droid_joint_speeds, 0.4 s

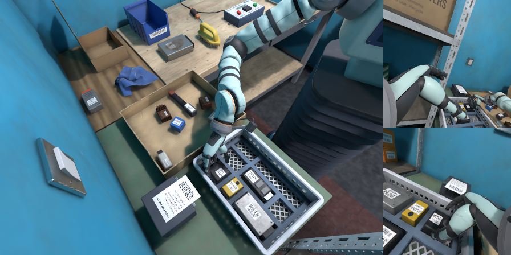R joints 20 48 -17 100 51 -65 80, 539 -310 959, 23 38 -89, 91 -41 6, 40, tips 13 3 105, 13 75 106, 5 36 61. L joints 44 53 -29 108 109 -40 51, 489 73 1205, -17 -92 -37, -95 25 -18, 81, tips 13 10 103, 18 -89 104, 3 -89 105. Torso joints 345. Base. Camera 740 -234 1525, -42 -33 -84, -52 85 -7

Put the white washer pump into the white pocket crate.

[0.04, 0.34, 0.23, -0.08, 0.49, 0.05, -0.26, 0.50, 0.000, 0.000, 0.000, 0.000, 0.000, 0.000, 0.000, 0.000, 0.000, 0.00, 0.00, 0.00, 0.00, 0.00, 0.00, 0.00, 0.00, 0.000, 0.000, 0.000, 0.000, 0.000, 0.000, 0.000, 0.000, 0.000, 0.000, 0.000, 0.000, 0.000]
